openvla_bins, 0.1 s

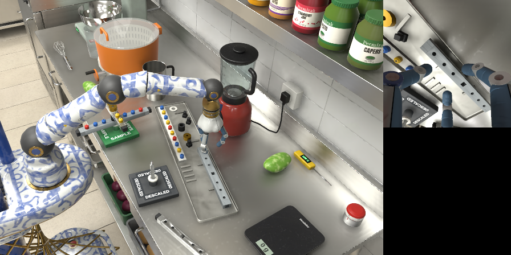R 66 63 1461, -1 75 66, 59 53 -60, 56, tips 0 -36 146, 31 18 146, -31 18 147. Base. Camera 1107, 2 -76 -65

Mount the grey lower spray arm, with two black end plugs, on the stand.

131 137 122 128 148 146 100 128 128 128 128 128 128 128 128 128 128 128 128
